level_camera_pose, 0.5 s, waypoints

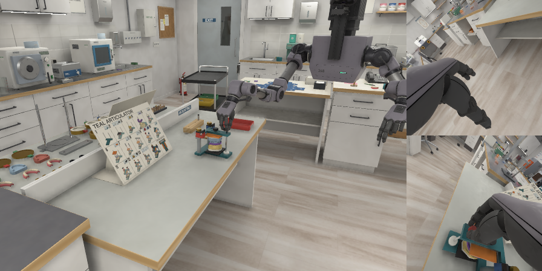R 125 488 1323, 1 100 -1, -64 0 -77, 10, tips 15 33 125, 21 57 126, 5 58 125, -12 43 56, -28 40 51. L 793 436 1094, 0 100 0, 76 0 65, 96, tips 15 10 124, 26 -103 125, 5 -104 125, -11 -40 66, -27 -37 59. Base. Camera 650, 0 37 93, 100 0 0
R531622581501600499436500423010t500500500i500500500m500500500r500500500l500500500 L698609524500600500576500565096t500500500i500500500m500500500r500500500l500500500 B500500500

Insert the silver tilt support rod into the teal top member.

R527615595501600498422499437032t500491499i501513500m500512500r500497509l501498507
